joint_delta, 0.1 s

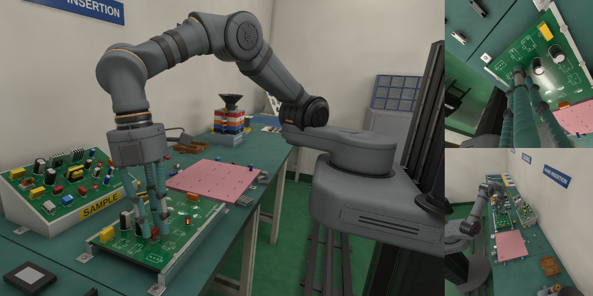R joints 18 -72 48 70 -14 83 -64, 426 318 59, -20 0 -98, 98 0 -20, 24. Torso joints 663. Base. Camera 152 669 353, 36 -89 -28, -92 -39 5

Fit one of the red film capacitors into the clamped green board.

R501499502501501497503497
